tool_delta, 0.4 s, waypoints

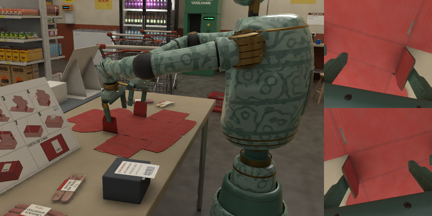R -114 418 1419, -12 97 -23, -43 -26 -86, 110. L -189 417 1273, 12 97 23, -44 26 -86, 110. Base. Camera 502, 1 29 96, 100 -2 0

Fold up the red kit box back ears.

R500500525500500500466 L500500525500500500465
